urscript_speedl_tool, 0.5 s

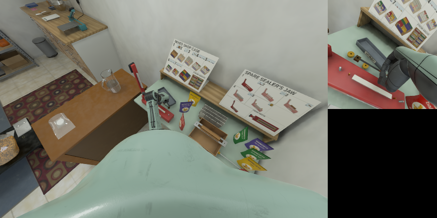R -18 805 547, -1 100 1, 68 0 74, 0, tips 23 48 129, 25 65 131, 8 52 86, -13 49 76. Camera 1645, 0 86 51, 100 0 0

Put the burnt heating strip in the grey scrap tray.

speedl(in_tool([0.057, 0.165, 0.033, -0.03, 0.21, 0.35]), a=5)
rq_move(255)
set_thumb([0.000, 0.000, 0.000])
set_index([0.000, 0.000, 0.000])
set_middle([0.000, 0.000, 0.000])
set_ring([0.000, 0.000, 0.000])
